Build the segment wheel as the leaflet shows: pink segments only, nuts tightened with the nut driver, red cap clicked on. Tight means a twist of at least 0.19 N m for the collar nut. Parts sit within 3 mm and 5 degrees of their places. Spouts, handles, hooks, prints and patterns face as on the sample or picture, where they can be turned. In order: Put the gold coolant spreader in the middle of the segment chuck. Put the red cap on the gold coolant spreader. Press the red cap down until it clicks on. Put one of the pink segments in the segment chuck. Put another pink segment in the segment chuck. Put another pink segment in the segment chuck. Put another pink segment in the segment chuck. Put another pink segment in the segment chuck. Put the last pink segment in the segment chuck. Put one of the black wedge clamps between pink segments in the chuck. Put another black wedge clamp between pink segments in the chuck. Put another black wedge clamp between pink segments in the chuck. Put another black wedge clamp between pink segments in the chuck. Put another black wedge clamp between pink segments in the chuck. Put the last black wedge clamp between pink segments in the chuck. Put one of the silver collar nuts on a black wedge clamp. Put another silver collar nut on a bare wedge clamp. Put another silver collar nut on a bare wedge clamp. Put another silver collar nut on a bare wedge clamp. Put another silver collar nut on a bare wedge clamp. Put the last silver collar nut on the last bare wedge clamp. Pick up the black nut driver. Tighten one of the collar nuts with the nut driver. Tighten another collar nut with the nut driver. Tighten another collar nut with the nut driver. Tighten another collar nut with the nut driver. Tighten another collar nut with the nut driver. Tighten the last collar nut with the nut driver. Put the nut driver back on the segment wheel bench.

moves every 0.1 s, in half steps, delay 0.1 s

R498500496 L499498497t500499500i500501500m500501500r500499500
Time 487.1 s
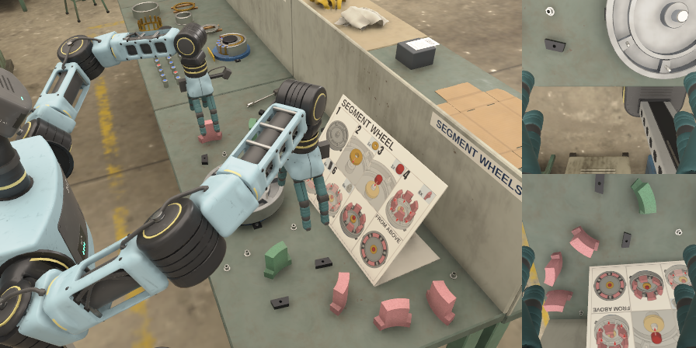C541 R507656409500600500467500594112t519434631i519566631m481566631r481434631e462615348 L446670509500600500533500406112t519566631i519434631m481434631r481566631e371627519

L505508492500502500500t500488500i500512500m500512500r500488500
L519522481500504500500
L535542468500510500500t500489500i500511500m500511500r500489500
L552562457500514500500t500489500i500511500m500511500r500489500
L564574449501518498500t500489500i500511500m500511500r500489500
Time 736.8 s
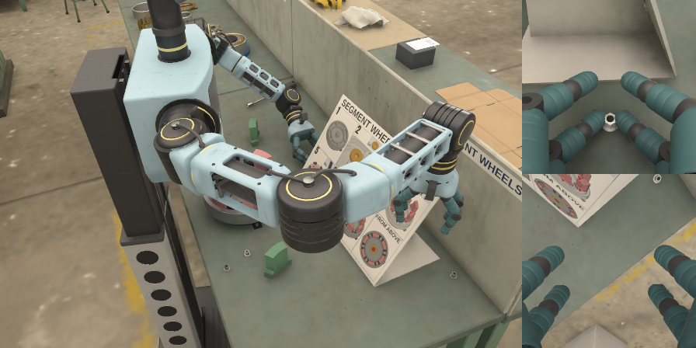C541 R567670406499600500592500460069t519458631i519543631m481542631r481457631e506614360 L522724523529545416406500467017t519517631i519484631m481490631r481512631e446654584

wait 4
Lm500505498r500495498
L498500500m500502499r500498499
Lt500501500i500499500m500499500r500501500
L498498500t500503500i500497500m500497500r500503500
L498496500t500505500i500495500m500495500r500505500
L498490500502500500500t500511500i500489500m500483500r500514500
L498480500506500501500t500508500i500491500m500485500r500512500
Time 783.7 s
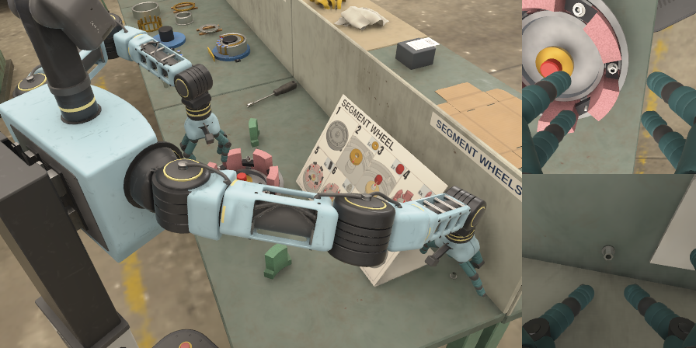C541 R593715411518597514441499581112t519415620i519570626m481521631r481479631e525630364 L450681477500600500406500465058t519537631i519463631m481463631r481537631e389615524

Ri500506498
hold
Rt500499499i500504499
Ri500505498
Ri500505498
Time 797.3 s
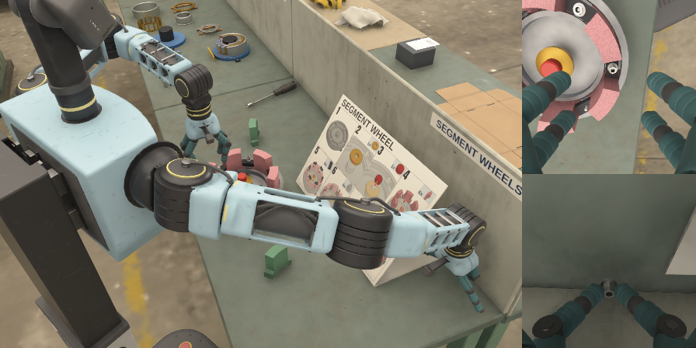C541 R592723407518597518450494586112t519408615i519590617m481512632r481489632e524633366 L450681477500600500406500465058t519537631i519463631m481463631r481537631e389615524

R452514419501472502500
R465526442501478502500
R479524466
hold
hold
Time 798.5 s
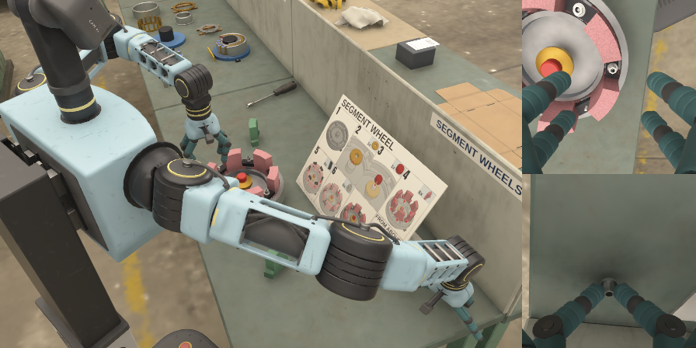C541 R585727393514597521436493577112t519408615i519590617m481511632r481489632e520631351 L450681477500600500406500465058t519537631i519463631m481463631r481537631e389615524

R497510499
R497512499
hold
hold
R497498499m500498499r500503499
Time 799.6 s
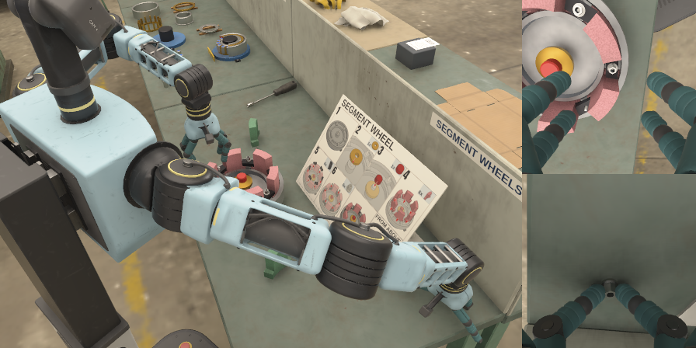C541 R585729393514597521436493577112t519408615i519590617m481513632r481489632e521632352 L450681477500600500406500465058t519537631i519463631m481463631r481537631e389615524

hold
Rm500502499
Rm500502499r500498499
Rm500503500r500498499
Rm500504501r500498500
Rm500504500r500497500
Rr500496500
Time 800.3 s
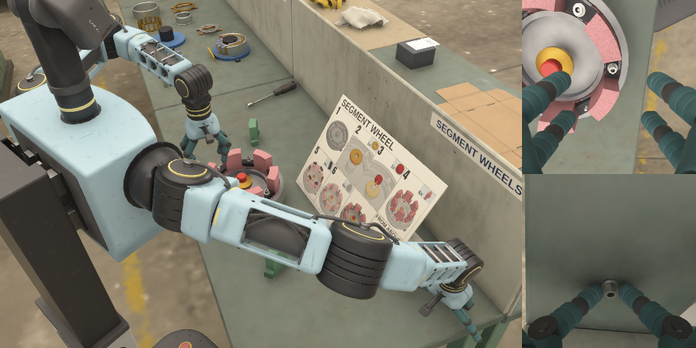C541 R585729394514597521436493577112t519408615i519590617m481517632r481487631e521632352 L450681477500600500406500465058t519537631i519463631m481463631r481537631e389615524

hold
Rr500496500
Rr500497500
hold
Rr500498500
hold
R497494499
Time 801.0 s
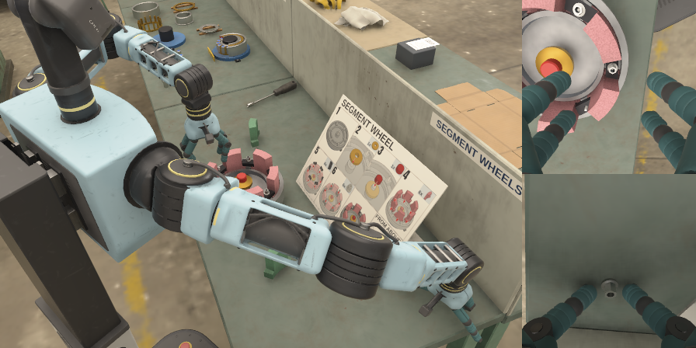C541 R585729394514597521436493577112t519408615i519590617m481519632r481481631e521632352 L450681477500600500406500465058t519537631i519463631m481463631r481537631e389615524

R497484499
R497468499
R497454499
R497446499
R497444499
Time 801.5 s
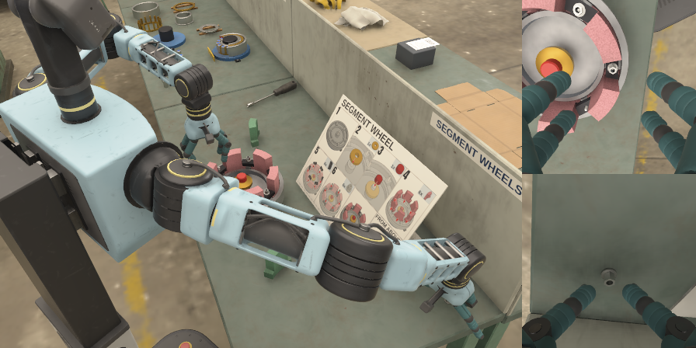C541 R585724394514597521436493577112t519408615i519590617m481519632r481480631e520630350 L450681477500600500406500465058t519537631i519463631m481463631r481537631e389615524

R497448499
R496464501
R497478499
hold
hold
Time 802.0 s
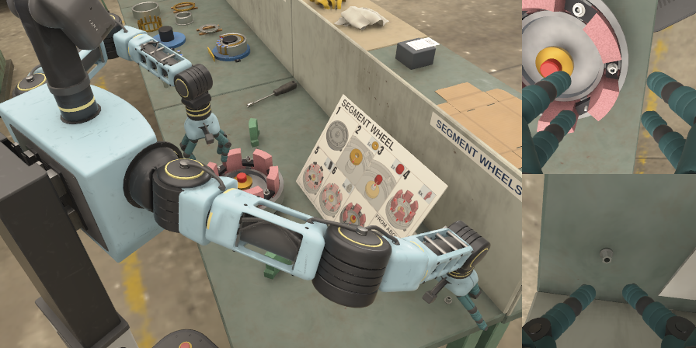C541 R585717394514597521436493577112t519408615i519590617m481519632r481480631e519628347 L450681477500600500406500465058t519537631i519463631m481463631r481537631e389615524

hold
hold
R491496497497484502500t500529515i500464514m500517499r500484500 L493492522500496500500
R484496494493466505500t500538516 L488482550500490500500
R474494491487444506500i500469511r500486500 L483472585500480500500
R470494492483426507500t500520504i500480503 L478464612500472500500
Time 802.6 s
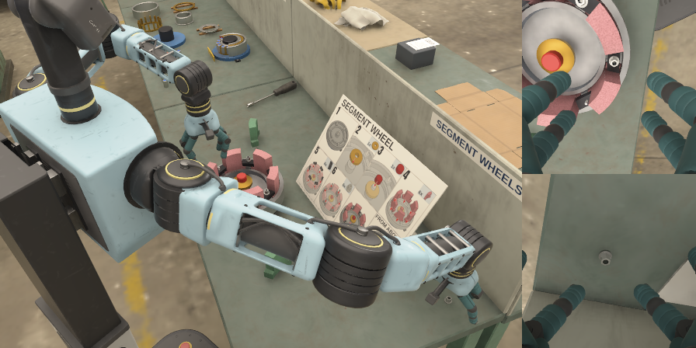C541 R584716393511597520429493570110t519437629i519563629m481532631r481469631e519627347 L449680481500600500407500463058t519537631i519463631m481463631r481537631e387615524

R472490490478412508500t500514501i500485501m500502500 L474458635500462500500
R477488491477404506500t500513500i500487500 L471456649500456500500
R492486496476400504500t500511500i500487500 L469456657500452500500e425486500
R508488502475398503500t500506500i500495500 L468456662503450501500
R519490506474396498500i500494500m500494500r500505500 L468460662503450501500
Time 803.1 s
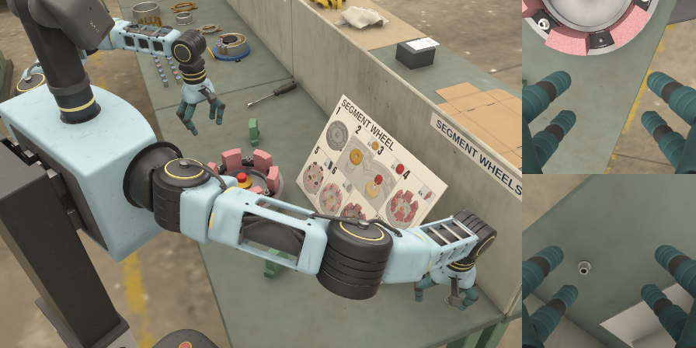C541 R580715391498600508402496518067t519458631i519542631m481536631r481465631e520628350 L445672508501600499420500440058t519537631i519463631m481463631r481537631e371613526

R525490512475396495500t500504500i500495500m500500501r500499500 L467466661503450501500
R525492512476396490500t500503500m500497500r500503500e517498546 L469476650501456502500
R525492512477396487500t500504500i500494500m500497500r500503500 L472488636502462499500
R527494511479396483500i500499500m500502500r500498500 L477506611503470501500
R528494510482398481500 L482520583503478501500
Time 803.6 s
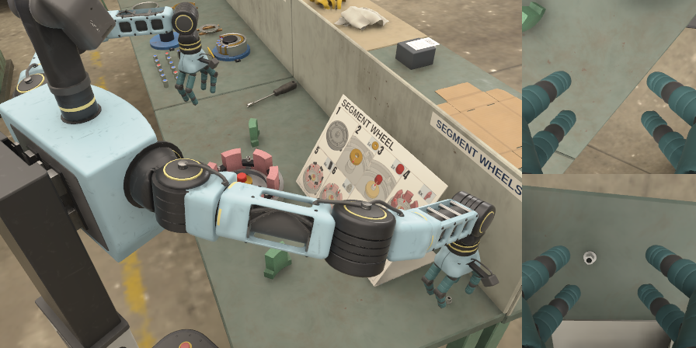C541 R585714393503600491413498451056t519463631i519535631m481532631r481467631e524629359 L440667538501600499442500419058t519537631i519463631m481463631r481537631e364613525

R528494510486406480500 L489520551
R526496509489416481500 L494514526
R523496509491430484500
R519496506494446487500
R512496504497466492500
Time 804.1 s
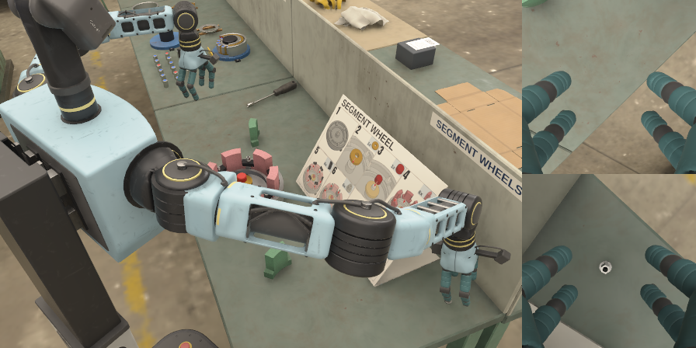C541 R591713395521597490455500411056t519464631i519536631m481536631r481464631e523628358 L438670546500600500448500415058t519537631i519463631m481463631r481537631e364614526

R506498501499482496500
hold
hold
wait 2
R496506501500502500500t500512500i500488500m500488500r500512500
R496514501500504500500
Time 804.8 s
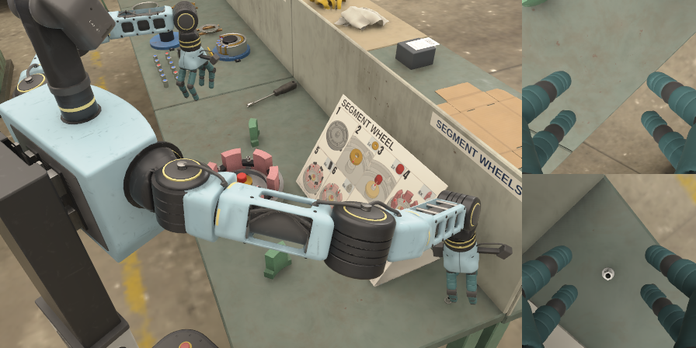C541 R593713395524597491465500406056t519464631i519536631m481536631r481464631e523628357 L438670546500600500448500415058t519537631i519463631m481463631r481537631e364614526

R496524501500506500500t500512500i500488500m500488500r500512500
R497530499500508500500t500508500i500489500m500489500r500511500
R497532499500510500500t500504499i500495499m500494499r500505499
R497534499500508500500t500505500i500496500m500495500r500504500
R497534499499506498500t500503499i500497499m500496499r500503499
